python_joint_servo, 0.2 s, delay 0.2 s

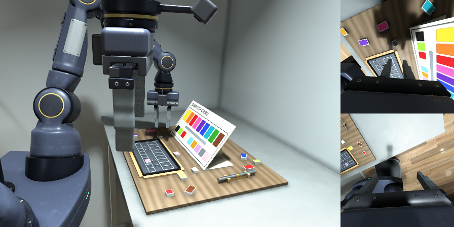R joints -37 -2 -14 97 -19 93 23, 340 -200 288, 0 0 -100, 0 -100 0, 110. L joints 5 11 -16 110 -12 56 72, 373 335 84, -1 -12 -99, 100 -7 0, 30. Torso joints 430. Base. Camera 385 -518 406, 2 95 -31, 100 -1 4
right.servo_j([-0.637, -0.028, -0.242, 1.688, -0.329, 1.619, 0.403])
right.gripper.move(0.110)
left.servo_j([0.084, 0.193, -0.276, 1.920, -0.205, 0.970, 1.260])
left.gripper.move(0.030)
torso.move(0.430)
base.move(0.000, 0.000, 0.000)

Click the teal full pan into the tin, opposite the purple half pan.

left.servo_j([0.209, 0.267, -0.408, 1.735, -0.004, 0.957, 1.587])
